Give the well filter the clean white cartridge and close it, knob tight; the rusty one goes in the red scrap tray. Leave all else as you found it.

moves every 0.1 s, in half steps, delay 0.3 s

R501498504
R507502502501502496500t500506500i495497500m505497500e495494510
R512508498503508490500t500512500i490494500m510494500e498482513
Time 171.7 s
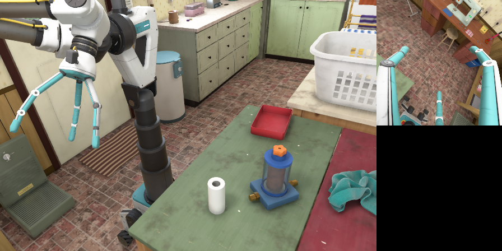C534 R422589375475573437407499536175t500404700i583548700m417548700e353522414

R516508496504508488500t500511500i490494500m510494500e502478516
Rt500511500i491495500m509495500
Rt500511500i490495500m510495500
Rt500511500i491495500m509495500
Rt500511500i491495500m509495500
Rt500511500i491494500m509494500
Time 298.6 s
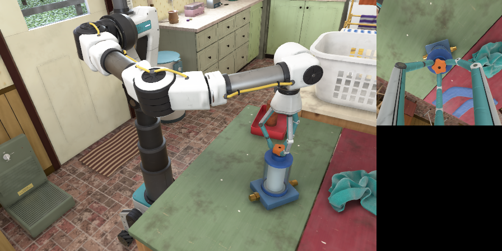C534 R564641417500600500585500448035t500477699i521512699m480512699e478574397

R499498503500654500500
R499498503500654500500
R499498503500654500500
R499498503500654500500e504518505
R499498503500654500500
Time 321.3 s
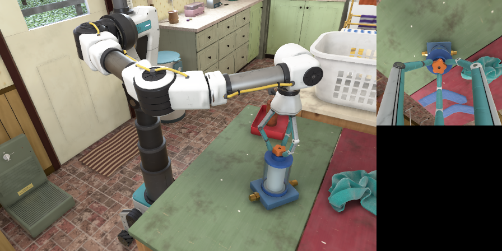C534 R565642417500600500598500479039t500474699i522512699m478513699e478573397

R499498503498608501500t500520493i474486489m525484490
R497498503498628501500t500527490i465481484m534479485
R497496503500636500500t500522493i470484487m529481488
R497496503500640500500t500516495i476487491m522484491
R499496503500640500500t500517495i474486490m523482490
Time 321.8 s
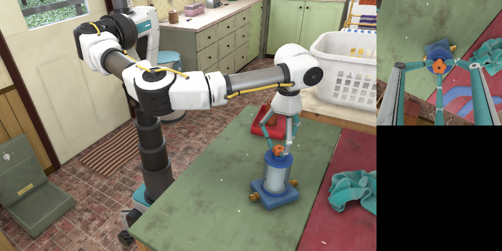C534 R565642417500600500582500442034t500477698i520511699m480513699e478574397

R497496503500642500500t500520494i470485488m526480489e501514502
R497496503500642500500t500523493i467483486m530479487
R497496503500642500500t500525492i466483485m531478486
R497496503500640500500
R498496505498640501500
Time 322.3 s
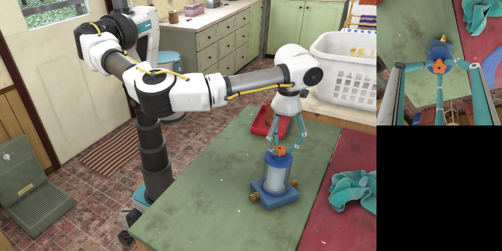C534 R565642417500600500501500400033t500477698i520510699m481513699e478575397

R498496505500640500500
R498496505500642500500
R498496505500642500500
R498496505500640500500e504514505
R499496504500636500500i463487485m528475486
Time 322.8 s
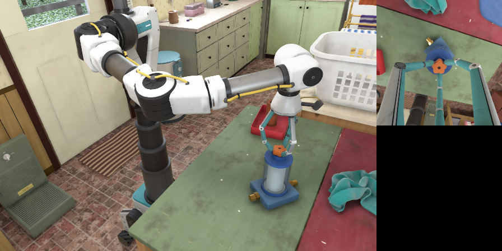C534 R565642417500600500419500442033t500477698i520510699m481513699e478577397

R499496503500614500500i461490485m525473486
R499496503500586500500t500522493i465491487m522476488
R499496504500564500500t500524493i463489486m525475487
R499496504498552501500t500525492i462488485m527474486
R499496504498548501500m527473486
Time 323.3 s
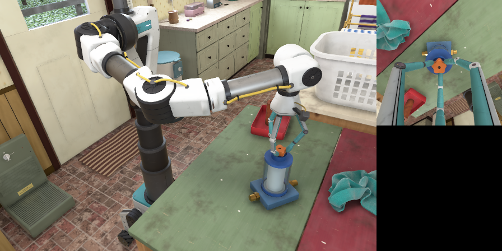C534 R564642417500600500405500530033t500477698i521509699m483514699e477580398

R499496503500548500500i461489485m526472486
R499496503500548500500
R499498503500494500500i461491485m525471486
hold
Ri460492485m524470486
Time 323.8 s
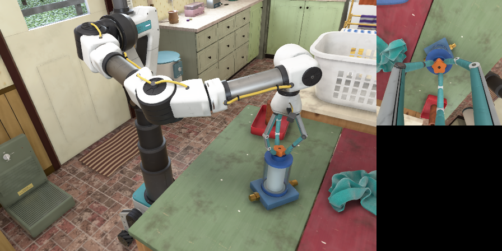C534 R564642417500600500423500563033t500477698i521508699m483515699e478580398

hold
hold
R499496504500512500500
R499496504500522500500t501525492m527472485
R499498504500530500500
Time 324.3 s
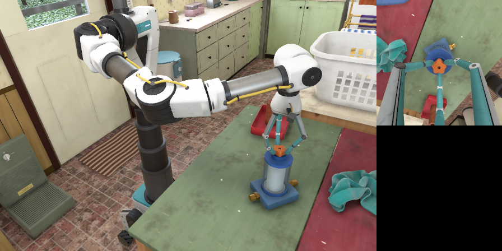C534 R564642417500600500421500561033t500477698i519510699m481513699e478580398

R499498504500532500500
R499498504498534501500t501525492i460492484m525469485
R499496504498532501500
R499496504500526500500
Rt501525492i459494484m524468485
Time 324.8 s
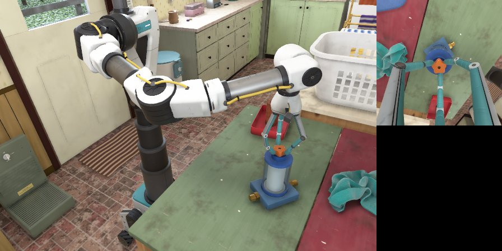C534 R564642417500600500428500570033t500477698i521509699m482514699e478580398

R499498503500498500500
Rt501525492i458496484m523466485
hold
hold
hold
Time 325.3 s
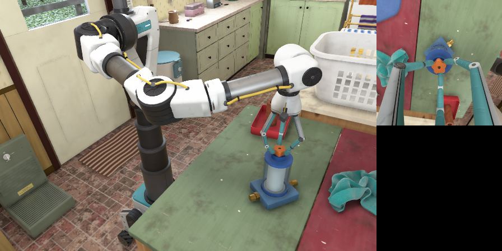C534 R564642417500600500437500578033t500477698i521508699m483515698e478581398

R499496504500496500500t501519494i471490489m522479489
R499496504500488500500t500506498i489499497m506491497
R499496504500482500500t500499500i500501500m499500500
R499496503500482500500t500499500i500501500
Rt500499500i501501500m498501500
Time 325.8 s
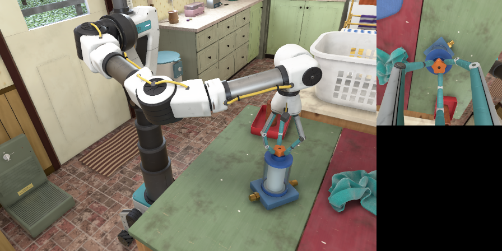C534 R564642417500600500434500575033t500477698i521509699m482514698e478580398

R499490503t500499500i501501500m498501500
R495466504t500495500i505504500m494503500
R490438508497498499500t500488501i510508500m489504501
R473414514493500488500t500483501i513510500m485506501
R452406521489500476500t500482500i514510500m484507500
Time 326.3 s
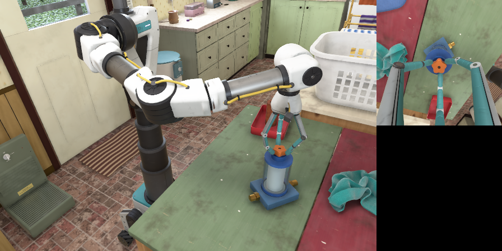C534 R564642417500600500427500568039t500474698i523510699m480516699e478580398

R430408530487500464500t500483500i515509500m484508500
R414414533485500459500t500489500i511507500m488506500
R411422536484500457500
R415430535485500459500
R429442532488500466500i501501500
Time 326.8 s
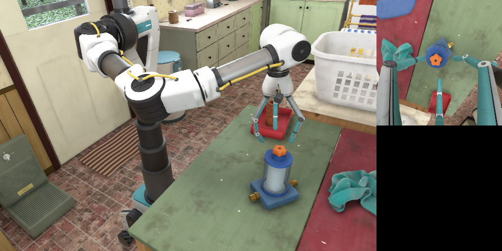C534 R559628419510599495427511568086t500449699i542524699m458525699e471575392

R444454527490500474500
R466470519495500485500
R483484511
hold
hold
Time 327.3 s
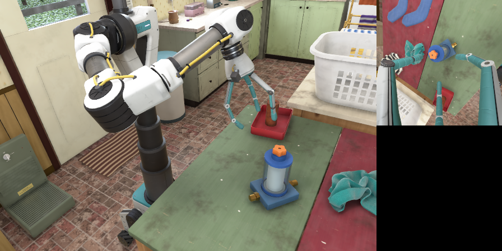C534 R545614424536592486434536566099t500444699i548528699m452528700e453573382

hold
hold
hold
hold
hold
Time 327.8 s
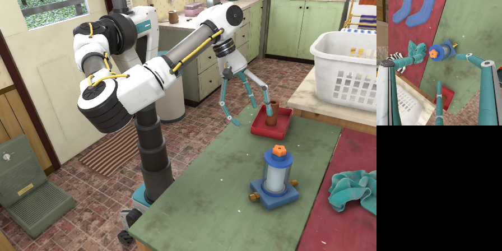C534 R544612425539591485435539565099t500444699i548528699m452528700e451573382

hold
hold
hold
hold
hold
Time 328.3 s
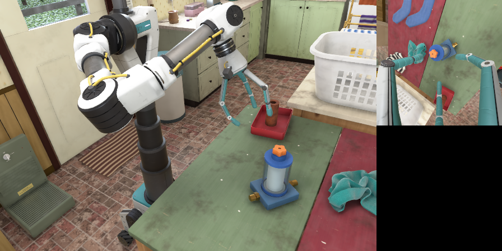C534 R544612425539591485435539565099t500444699i548528699m452528700e451573382

done
